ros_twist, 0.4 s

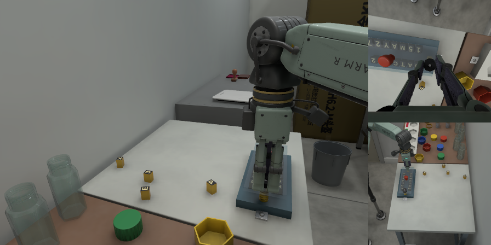R 450 212 71, 0 0 -100, -43 90 0, 26. Base. Camera 319 585 332, 62 -70 -36, -76 -65 -5

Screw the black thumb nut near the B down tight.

twist: {linear: {x: 0.001, y: 0.000, z: -0.001}, angular: {x: 0.01, y: 0.00, z: -1.41}}
gripper: {position: 0.041}
cmd_vel: {linear: {x: 0.000, y: 0.000}, angular: {z: 0.000}}
